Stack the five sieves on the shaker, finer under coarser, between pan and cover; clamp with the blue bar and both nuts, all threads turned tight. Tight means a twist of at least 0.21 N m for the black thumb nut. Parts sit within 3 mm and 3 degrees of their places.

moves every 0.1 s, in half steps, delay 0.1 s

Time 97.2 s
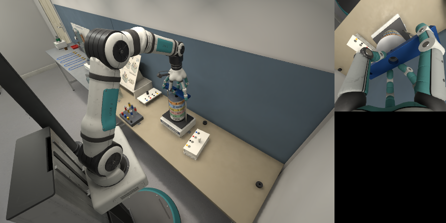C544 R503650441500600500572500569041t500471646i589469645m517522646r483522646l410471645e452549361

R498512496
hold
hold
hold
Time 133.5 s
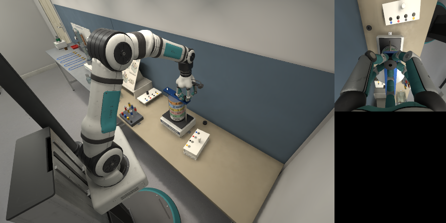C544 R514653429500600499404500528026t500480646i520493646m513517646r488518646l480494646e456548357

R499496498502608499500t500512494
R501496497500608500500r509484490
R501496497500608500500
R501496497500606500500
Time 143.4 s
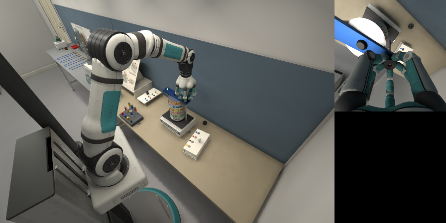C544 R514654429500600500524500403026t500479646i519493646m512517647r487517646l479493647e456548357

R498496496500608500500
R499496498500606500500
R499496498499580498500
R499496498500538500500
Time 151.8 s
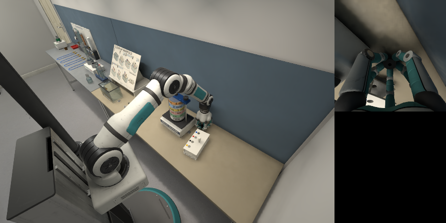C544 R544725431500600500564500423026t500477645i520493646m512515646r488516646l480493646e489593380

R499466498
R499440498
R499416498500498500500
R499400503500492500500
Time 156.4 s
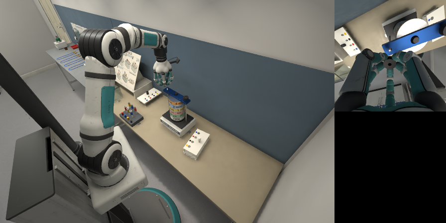C544 R483643455500600500447500415026t500476645i520493646m512515646r488516646l480492646e446549365

R512504501500502500500
R518514504
R519520506502504499500
R511522503
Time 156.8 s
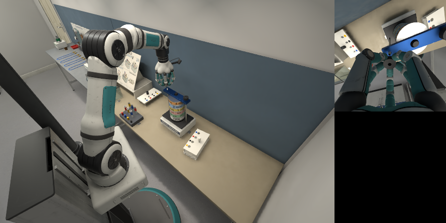C544 R487646456500600500445500416026t500476646i520493646m512515646r488515646l480492646e448551368

R502518499
R498518496
R498516496
R500514496
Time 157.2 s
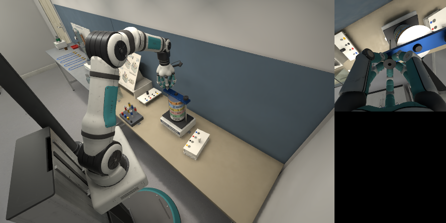C544 R487650457500600500445500417026t500476646i520493646m512515646r488515646l480492646e448552369

R501512497
R501508497
hold
R501498497
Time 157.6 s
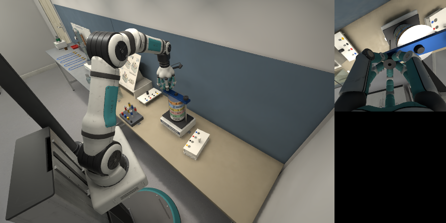C544 R487653457500600500445500417026t500476645i520493646m512515646r488515646l480492646e449553369

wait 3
R501498497500502500500
R501498497500512500500
R501498497500526500500
R501498497500558500500
R500498500500590500500t500506497m488486489l519506489
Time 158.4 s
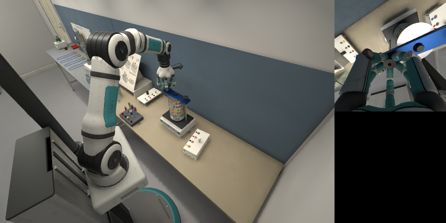C544 R487653457500600500433500425026t500476645i520493646m512515646r488515646l480493646e449553369

R500498500500606500500
R500498500500610500500
R502498499499610498500
R502498499499608498500
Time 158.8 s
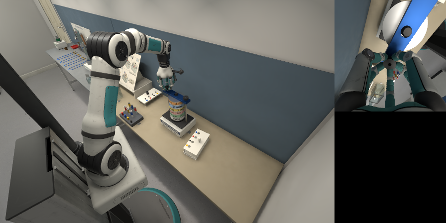C544 R487653457500600500402500482026t500476645i520492646m512515646r488516646l480493646e449553370

R503498501502608499500
R503498501502610499500
R504498498500610500500
R504498498500608500500
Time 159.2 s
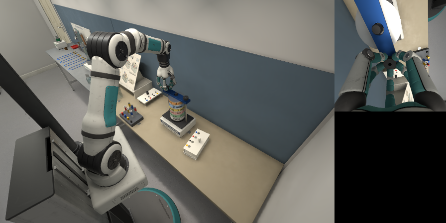C544 R487653457500600500419500558026t500476645i520492646m513515646r488515646l480493646e449553370

R504498498500608500500
R504498498500608500500
R504498498500610500500r510487491l519505489
R504498495502610499500
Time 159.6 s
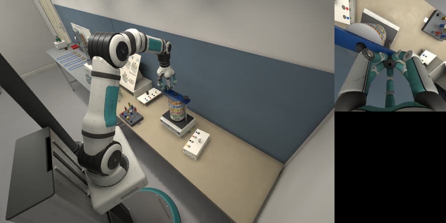C544 R487653458500600500494500600026t500476645i520492646m513515646r489515646l480493646e449553370

R504498495502608499500m487488490
R503498496500608500500
R503498496500610500500
R502498495500610500500
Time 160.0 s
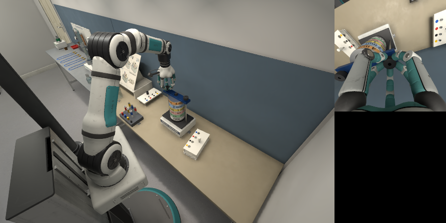C544 R487653457500600500559500580026t500476645i520492646m512515646r488515646l480492646e449553370

R502498495500608500500
R502498495499608498500
R502498495501608497500
R500498496502608499500
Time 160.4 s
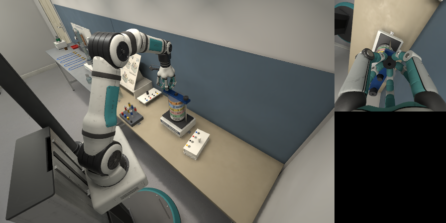C544 R488653457500600499600500503026t500476646i520492646m512514646r488515646l480491646e449553370

R500498496502608499500
R500498496500608500500
R498498496500606500500
R498498496500606500500i481508488m489488491r511488492
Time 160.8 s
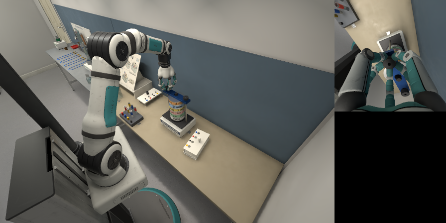C544 R488653457500600500578500438026t500476646i520492646m512515646r488515646l480491646e449553370

R498498496499608498500
R499498498499608498500
R499498498501608497500
R499498498502580499500
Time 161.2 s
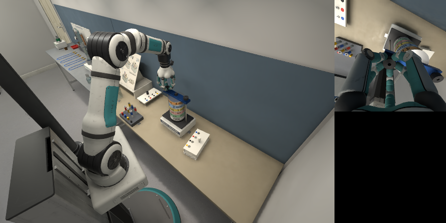C544 R487653456500600499511499401026t500476645i519493646m511515646r488515646l480492646e449553370

R499498498500536500500
R501498497500508500500i481506489r511487491
hold
Rt500506498i482506490m490488492
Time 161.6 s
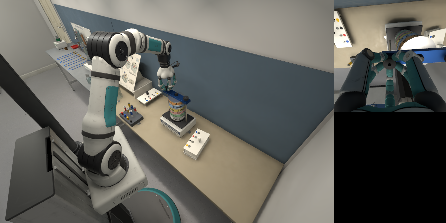C544 R487653456500600500475500403026t500476646i520493646m512515646r487515646l480492646e449553369

Rt500503499i491503496m495494497r505494497l509503496
Rt500500499i500501500m499500500r500500501l501500500
R502498499t500499500i501500500m500501500r500501500l499500500
R501496502500496500500
R501496502500490500500t500499500i501500499m501500499r500500499l500499499
R500496500500482500500t500498500i501499499m501500499r500500499l499499499
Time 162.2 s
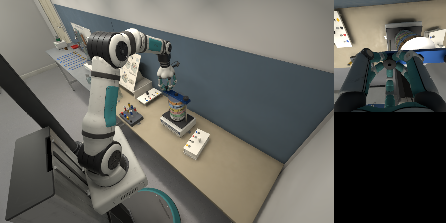C544 R487653457499600500476500403030t500475645i521493646m512518647r486518647l478492647e449553370

R499496498502456499500t500495500i505498500m504503499r498503499l495498500
R499498498502422499500t500495501i507498501m506507500r496507499l493498500
R500498496500400500500m506508500r496508499l494499500
R500498496500392500500t500499501m503505501r498505500
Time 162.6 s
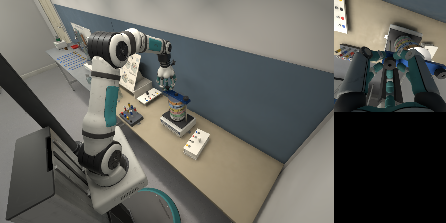C544 R487653457500600500517500402040t500470646i526491646m516521646r483522646l473490646e449553370

R499496498500392500500i502500500
R499496498500392500500
R498498496500392500500i501500500
R498498496500392500500
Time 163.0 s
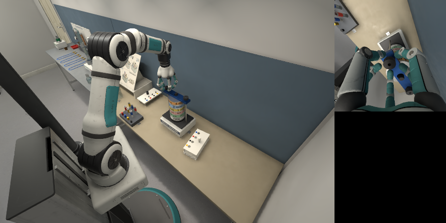C544 R487653457500600500583500444046t500470647i528491646m519525647r482525646l471490646e449553370

R498498496500392500500
R501498497501394502500
R501498497501394502500
R500498496500392500500
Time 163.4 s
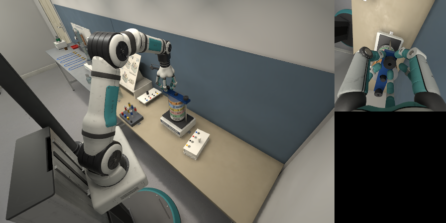C544 R487653457500600500598500520046t500470647i529491646m518525647r482525646l471490646e449553370

R498498496500392500500
R498496496500392500500
R499496498500392500500
R499498498500394500500
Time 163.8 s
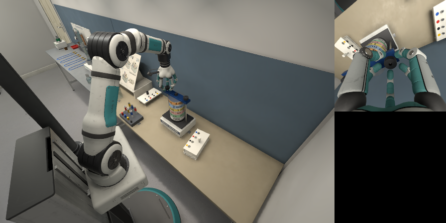C544 R487653457500600500554500584046t500470647i529491646m518525647r482525646l471490646e449553370

R498498496500394500500
R498498496500392500500
R500498496500392500500
R501498497500392500500
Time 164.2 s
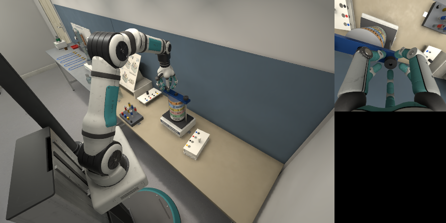C544 R487653457500600500477500597046t500470647i529491646m518525647r482525646l471490646e449553370

R499498498500392500500
R498498496500392500500
R498498496500394500500
R500496496500394500500
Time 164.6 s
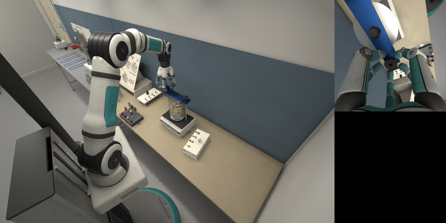C544 R487653457500600500414500552046t500470647i529491646m518525647r482525646l471490646e449553370

R501496497500392500500
R499498498501392502500
R498498496501392502500
R498498496500392500500
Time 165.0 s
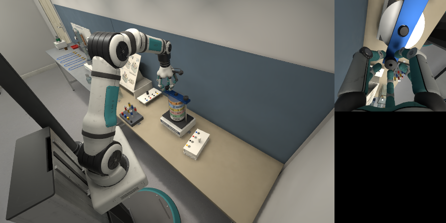C544 R487653457500600500406499465046t500470647i529491646m518525647r482525646l471490646e449553370

R500498496500394500500
R499498498500406500500
R499498498502446499500
R498498496502482499500
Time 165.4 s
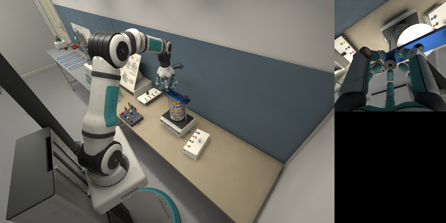C544 R487653457500600499443500418046t500470647i529491646m518525647r482525646l471490646e449553370

hold
hold
Rt500502500i498501500m498498500r501499500l502501500
R501498497500504500500t500506500i495502500m496495500r503496500l505502500
R501496497500512500500t500509500i491503500m494493500r505493500l508503500
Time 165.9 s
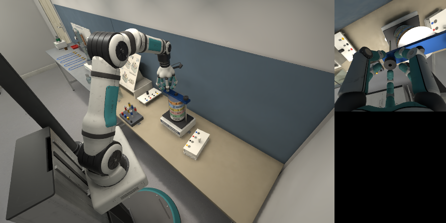C544 R487653457500600500445500416045t500470647i529491646m518525647r482525646l471490646e449553370

R498496496500526500500t500511500i489503500m493491500r506491500l510504500
R498498496500558500500t500505500i495501500m497495500r506491500l509503500
R498498496500590500500t500503500i495502500m497495500r499500500l505502500
R501500497500604500500t500505497i494502497m495494496r503495497l505501497
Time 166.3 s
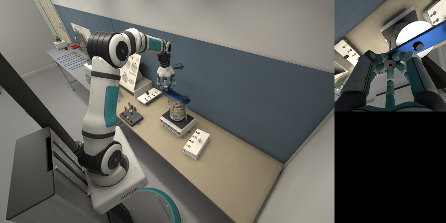C544 R487652457500600500422500438029t500479647i521493647m514518648r487519648l479493648e449553370

R501500497500608500500t500510495i487505493m490489492r507489493l511503493
R499500498500608500500t500514492i481506488m487484488r511483489l518505489
R499498498502608499500i482506489
R499498498502608499500l516504491
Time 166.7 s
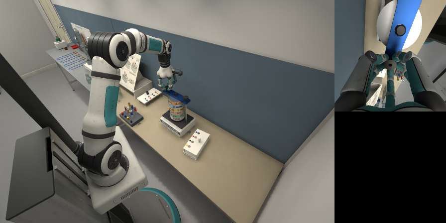C544 R487653457500600499400500502027t500480646i519494647m513517647r487519647l480494646e449553370

R499498498500608500500m487485489
R500496500500608500500
R502496499500608500500
R502496499502606499500
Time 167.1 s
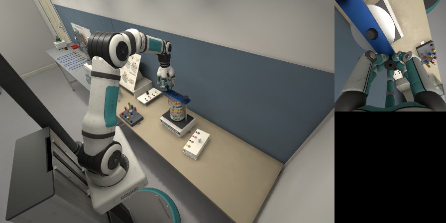C544 R487653457500600499432500573027t500480646i519494646m513517647r487518646l480493646e449553370

R502496499502606499500
R502496499499608498500
R502496499500608500500
R502496499502608499500
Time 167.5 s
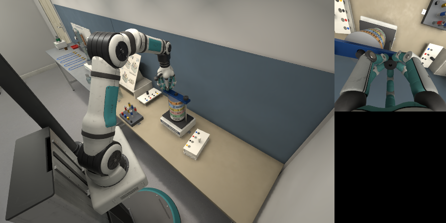C544 R487653457500600499504501600027t500480646i519494647m513517647r487518646l480493646e449553370

R504496498502608499500r510486491
R504496498499608498500
R504496498499608498500
R504496498501608497500
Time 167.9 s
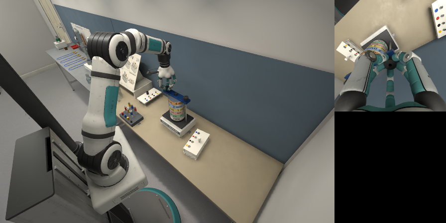C544 R487653457500600499575501567026t500480646i519494647m513516647r487518646l480493646e449553370

R503496496502608499500
R503496496502608499500m487487490l516506491
R503496496500608500500
R503496496499608498500
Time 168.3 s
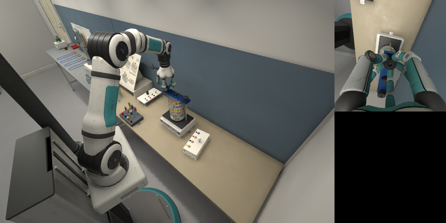C544 R487653457500600500600500493026t500480646i519494646m512516646r487518646l480493646e449553370

R503496496499608498500
R502496495501608497500
R502496495502608499500
R502496495500606500500
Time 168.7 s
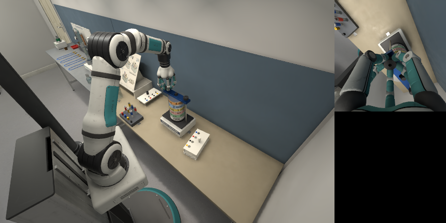C544 R487653457500600500564500424026t500480646i519494646m512517646r487518646l480493646e449553370

R502496495500606500500
R500496496499608498500
R500496496499582498500i483504490r511487491
R500496496500538500500
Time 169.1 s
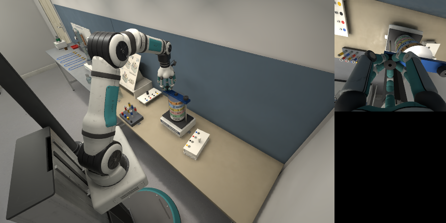C544 R487653457500600500491500400026t500480646i519494646m512517646r487518646l480493646e449553370

hold
hold
Rt500509496i488503494m492490494r508490494l512505494
R500496496500498500500t500503499i496501499m498497499r502497499l503501499
Rt500499500i501500500m500501500r500501500l499500500
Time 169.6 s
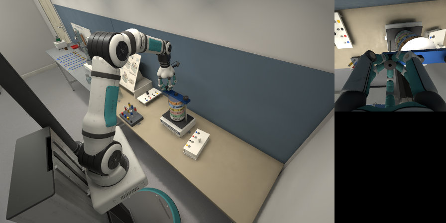C544 R487653457500600500474500403027t500480646i519494646m512517646r487518646l480493646e449553370

R500498496500496500500
R499498498500488500500t500499499i501500499m500501499r500501499l500500499
R499498498500476500500m501501499l500500499
R498498496500444500500t500497500i503499500m502502500r498503500l497499500
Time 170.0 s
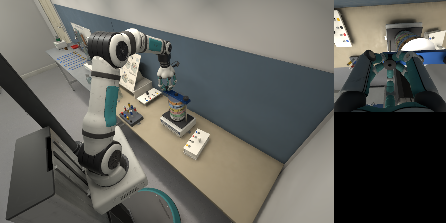C544 R487653457500600500479500402030t500478647i521494647m512519647r486520646l478492647e449553370

R498498496500412500500t500495500i506498500m504504500r497504500l495499500
R498498496500398500500i505498500l494499500
R501498497500396500500t500497500r499502500l497500500
R501498497500394500500m501501500r500500501
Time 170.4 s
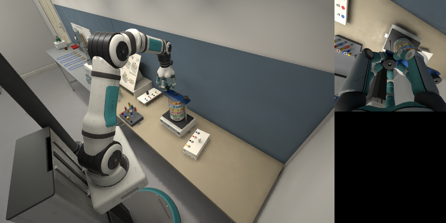C544 R487653457500600500534500406039t500474646i525492646m515522646r483523646l474491646e449553370

R499498498500394500500l501501500
R498496496500394500500
R498496496501394502500
R500498496501394502500
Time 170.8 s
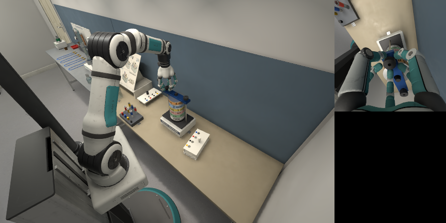C544 R487653457500600499590499457041t500472646i526492646m516523647r483523647l473491646e449553370

R501498497500396500500
R499498498500396500500
R498498496500394500500
R498498496500394500500
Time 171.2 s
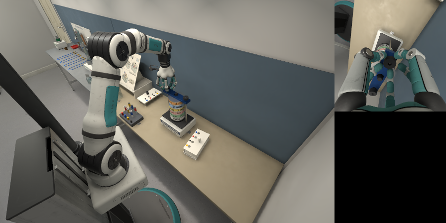C544 R487653457500600500594500533040t500472646i526492646m516523647r483523647l473492646e449553370

R499496498500394500500
R499498498500396500500
R500498496500396500500
R500498496500394500500
